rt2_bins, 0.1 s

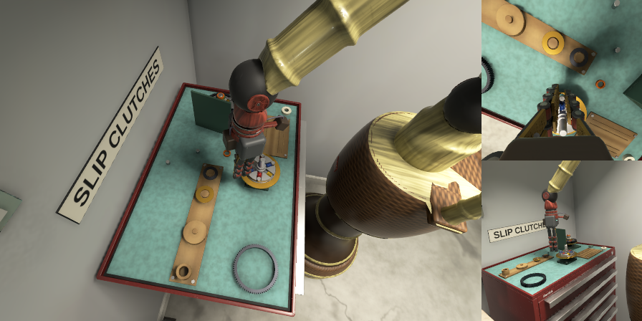R 513 254 81, 1 1 -100, 64 -77 0, 11. Camera 452 542 609, 11 -51 -85, -94 -33 8

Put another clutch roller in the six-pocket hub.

0 128 128 128 128 128 128 241
